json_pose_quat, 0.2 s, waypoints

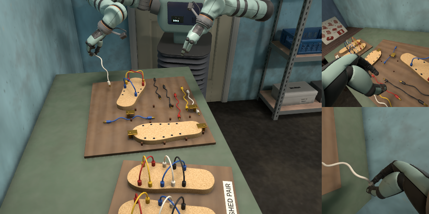R 581 -348 168, -28 -29 -91, 74 -67 -1, 0, tips 13 31 104, 13 49 105, 6 37 53. L 633 53 228, -16 -40 -90, -98 15 11, 15, tips 12 -20 105, 13 -58 105, 5 -37 63. Base. Camera 1622 146 632, -82 -15 -56, -18 98 0
{"right": {"position": [0.581, -0.348, 0.168], "rotation": [0.078, 0.894, 0.396, -0.194], "gripper": 0.000, "thumb": [0.013, 0.031, 0.104], "index": [0.013, 0.049, 0.105], "middle": [0.006, 0.037, 0.053]}, "left": {"position": [0.633, 0.053, 0.228], "rotation": [0.197, 0.644, -0.732, 0.098], "gripper": 0.015, "thumb": [0.012, -0.020, 0.105], "index": [0.013, -0.058, 0.105], "middle": [0.005, -0.037, 0.063]}, "base": [0.000, 0.000, 0.000]}

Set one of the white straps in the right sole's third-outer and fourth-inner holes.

{"right": {"position": [0.593, -0.338, 0.214], "rotation": [0.064, 0.845, 0.516, -0.125], "thumb": [0.014, 0.042, 0.101], "index": [0.015, 0.038, 0.101], "middle": [0.006, 0.038, 0.053]}, "left": {"position": [0.633, 0.054, 0.227], "thumb": [0.013, -0.020, 0.105], "index": [0.013, -0.059, 0.105], "middle": [0.005, -0.037, 0.062]}}
